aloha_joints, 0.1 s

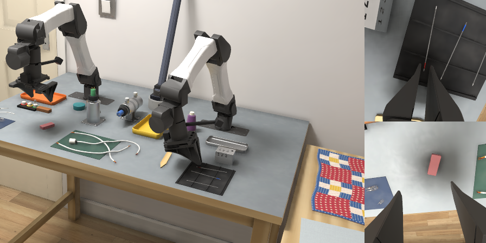R joints 2 26 74 82 92 -1, 396 -297 959, -3 -4 -100, -5 100 -3, 75. L joints 12 28 95 63 107 -69, 414 315 872, -4 30 -95, 99 13 0, 14. Camera 1591 648 1543, -87 -29 -40, -35 93 8
[0.211, 0.490, 1.659, 1.097, 1.865, -1.211, 0.19, 0.030, 0.451, 1.284, 1.433, 1.605, -0.022, 1.00]

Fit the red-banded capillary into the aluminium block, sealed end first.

[0.211, 0.506, 1.679, 1.062, 1.867, -1.217, 0.19, 0.030, 0.451, 1.284, 1.433, 1.605, -0.022, 1.00]
